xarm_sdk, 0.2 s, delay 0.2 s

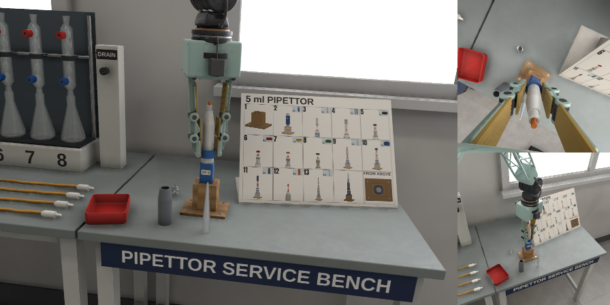R 685 470 166, 0 0 -100, 92 39 0, 36. Base. Camera 834 -449 430, -10 95 -29, 99 12 5
arm.set_servo_cartesian([684.7, 469.7, 165.9, -180.0, -0.2, 113.1])
arm.set_gripper_position(176)
base.move(0.0, 0.0, 0.0)

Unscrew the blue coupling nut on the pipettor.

arm.set_servo_cartesian([685.3, 469.2, 166.0, -180.1, -0.1, 150.4])
arm.set_gripper_position(129)
base.move(0.2, 0.0, 0.0)
